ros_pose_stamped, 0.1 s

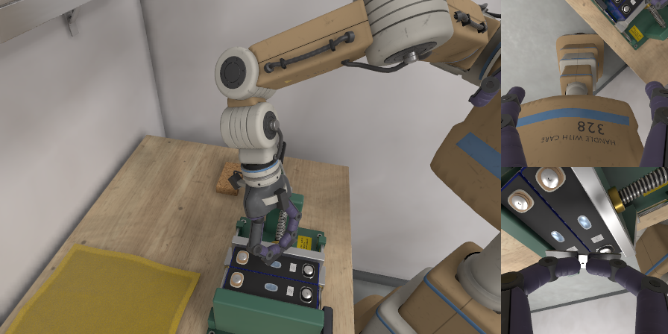R 429 -241 1092, -7 37 -93, -98 -18 0, 4, tips 0 -12 130, 0 9 131. L 279 -57 1412, 0 0 -100, 0 -100 0, 126, tips 0 75 146, 0 -74 147. Camera 657 -19 1574, -42 -60 -68, -84 55 3
right_pose: {position: {x: 0.4291, y: -0.2411, z: 1.0921}, orientation: {x: -0.753, y: 0.629, z: 0.149, w: 0.123}}
right_gripper: {position: 0.0043}
right_thumb: {thumb_x: 0.0000, thumb_y: -0.0120, thumb_z: 0.1304}
right_index: {index_x: 0.0000, index_y: 0.0088, index_z: 0.1309}
left_pose: {position: {x: 0.2789, y: -0.0566, z: 1.4116}, orientation: {x: -1.000, y: 0.000, z: 0.001, w: 0.001}}
left_gripper: {position: 0.1261}
left_thumb: {thumb_x: 0.0000, thumb_y: 0.0746, thumb_z: 0.1460}
left_index: {index_x: 0.0000, index_y: -0.0741, index_z: 0.1465}

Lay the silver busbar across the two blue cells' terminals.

right_pose: {position: {x: 0.4221, y: -0.2272, z: 1.0897}, orientation: {x: -0.799, y: 0.567, z: 0.163, w: 0.115}}
right_gripper: {position: 0.0000}
right_thumb: {thumb_x: 0.0000, thumb_y: -0.0094, thumb_z: 0.1287}
right_index: {index_x: 0.0000, index_y: 0.0044, index_z: 0.1284}
left_pose: {position: {x: 0.2789, y: -0.0565, z: 1.4116}, orientation: {x: -1.000, y: 0.000, z: 0.001, w: 0.001}}
